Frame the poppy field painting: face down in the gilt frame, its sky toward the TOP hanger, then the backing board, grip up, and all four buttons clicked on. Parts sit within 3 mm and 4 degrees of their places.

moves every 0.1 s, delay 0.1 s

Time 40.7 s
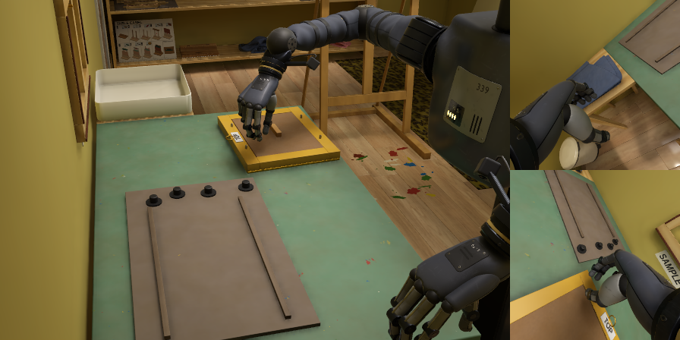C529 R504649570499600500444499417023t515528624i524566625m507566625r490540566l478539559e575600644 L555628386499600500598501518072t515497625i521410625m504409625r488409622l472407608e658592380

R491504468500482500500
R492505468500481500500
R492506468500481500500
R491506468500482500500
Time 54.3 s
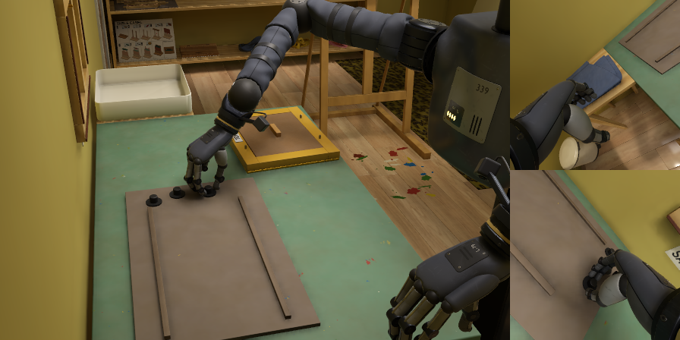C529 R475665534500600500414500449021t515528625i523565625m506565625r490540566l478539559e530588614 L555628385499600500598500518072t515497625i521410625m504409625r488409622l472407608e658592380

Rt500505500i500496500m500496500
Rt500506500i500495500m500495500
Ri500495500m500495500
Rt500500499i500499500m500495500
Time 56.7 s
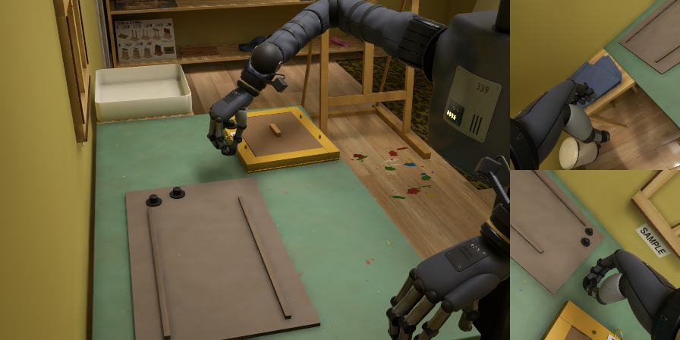C529 R486652559499600500410499457009t515535624i524558625m506559625r490542556l478542551e553590635 L555628386499600500598500518072t515497625i521410625m504409625r488409622l472407608e658592380

R520499547501505500500
R517501540500504500500e544520513
R510509524500503499500e525513506
R504514508e509507502
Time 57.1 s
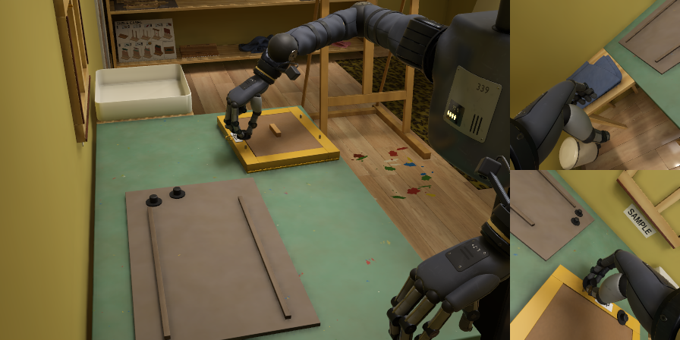C529 R495652580499600500407499465009t515535624i524558625m506559625r490542556l478542551e575599644 L556628386499600500598500518072t515497625i521410625m504409625r488409622l472407608e659592380

R500511501e500501500
hold
hold
hold
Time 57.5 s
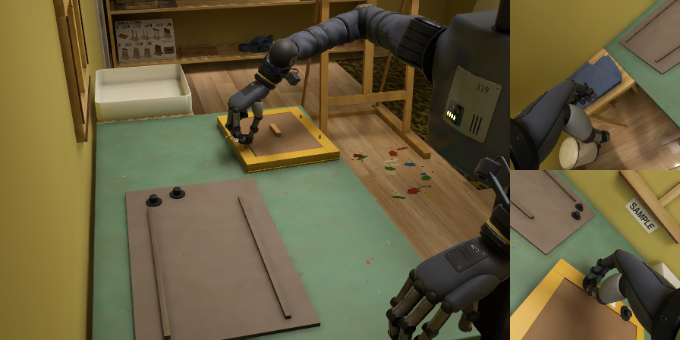C529 R496655581500600500406500465009t515535624i524558625m506559625r490542556l478542551e577601645 L555628385499600500598500518072t515497625i521410625m504409625r488409622l472407608e659592380

R500503500
R500506500
R500506500t500518493r500501500
R500505500
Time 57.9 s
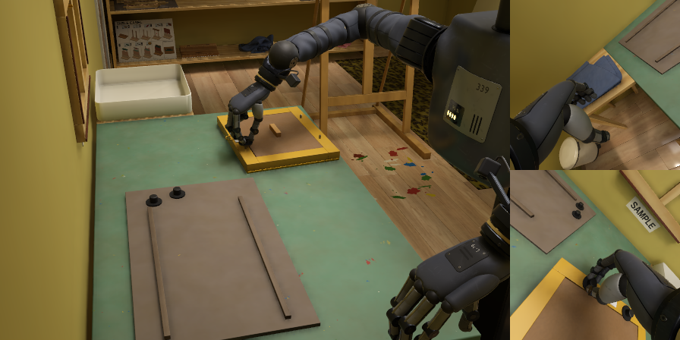C529 R496657581500600500406500465009t515535624i524558625m506559625r490542556l478542551e577600645 L555628385499600500598500518072t515497625i521410625m504409625r488409622l472407608e659592380

R500506500
R500506500
hold
hold
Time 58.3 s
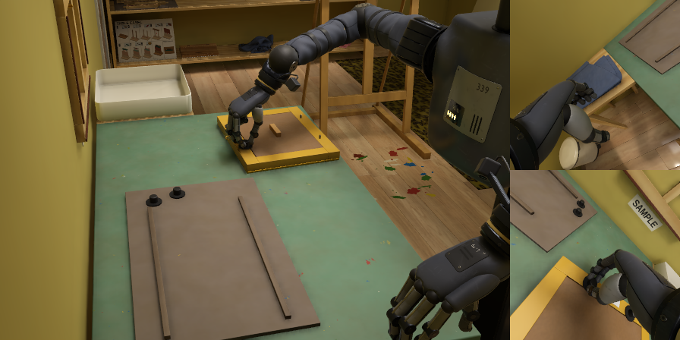C529 R496659581500600500406500465009t515535624i524558625m506559625r490543556l478542551e576600645 L555628386499600500598500518072t515497625i521410625m504409625r488409622l472407608e659592380

hold
R500504500
R500509500
R500512500
R500515501
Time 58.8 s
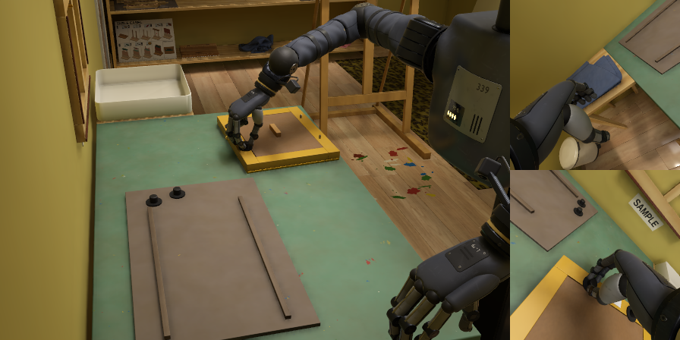C529 R496660581499600500406500465009t514535624i524558625m506559625r490543556l478542551e576600645 L556628385499600500598501518072t515497625i521410625m504409625r488409622l472407608e658592380

R500519501
R500522501t503519493m500491496
R500523502
R500521502
